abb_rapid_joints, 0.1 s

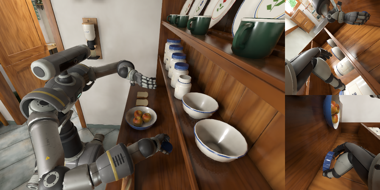R joints 88 57 -69 91 104 -40 -91, 732 -216 974, 72 6 -69, -8 100 0, 54, tips 13 7 105, 17 73 105, 3 73 105, -10 66 102, -23 67 92. L joints 114 37 -77 120 22 -47 -16, 661 -25 1246, 100 -3 0, 3 100 0, 81, tips 12 11 103, 17 -88 104, 3 -89 105, -11 -90 102, -23 -88 85. Torso joints 190. Camera 613 -650 1559, -2 85 -53, 100 4 2
T_ROB_R: MoveAbsJ [88.0,56.9,-69.2,90.9,103.5,-39.8,-90.6], vmax, fine, tool0;
T_ROB_R: g_MoveTo 54.2;
T_ROB_R: Set_thumb [13.3,6.6,104.6];
T_ROB_R: Set_index [17.1,73.4,105.3];
T_ROB_R: Set_middle [3.4,73.4,105.3];
T_ROB_R: Set_ring [-10.3,66.2,102.3];
T_ROB_R: Set_little [-23.2,67.3,91.8];
T_ROB_L: MoveAbsJ [114.2,37.3,-77.1,120.4,21.7,-46.7,-15.9], vmax, fine, tool0;
T_ROB_L: g_MoveTo 80.6;
T_ROB_L: Set_thumb [12.4,11.0,102.8];
T_ROB_L: Set_index [17.3,-88.4,104.2];
T_ROB_L: Set_middle [2.8,-89.3,105.4];
T_ROB_L: Set_ring [-10.9,-89.9,102.2];
T_ROB_L: Set_little [-23.2,-88.3,85.4];
Set_torso [190.4];

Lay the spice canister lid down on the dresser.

T_ROB_R: MoveAbsJ [83.6,50.4,-67.9,81.9,105.4,-38.6,-99.6], vmax, fine, tool0;
T_ROB_R: g_MoveTo 39.4;
T_ROB_R: Set_thumb [15.7,39.6,97.5];
T_ROB_R: Set_index [16.4,52.3,103.1];
T_ROB_R: Set_middle [4.0,61.9,103.3];
T_ROB_R: Set_ring [-10.3,66.7,102.3];
T_ROB_R: Set_little [-23.1,67.6,91.8];
T_ROB_L: MoveAbsJ [114.8,40.9,-76.5,123.7,23.6,-46.7,-16.3], vmax, fine, tool0;
T_ROB_L: Set_thumb [12.9,11.6,102.9];
T_ROB_L: Set_index [17.2,-88.6,104.1];
T_ROB_L: Set_middle [2.9,-89.2,105.3];
T_ROB_L: Set_ring [-10.9,-89.5,102.2];
T_ROB_L: Set_little [-23.2,-88.7,85.0];
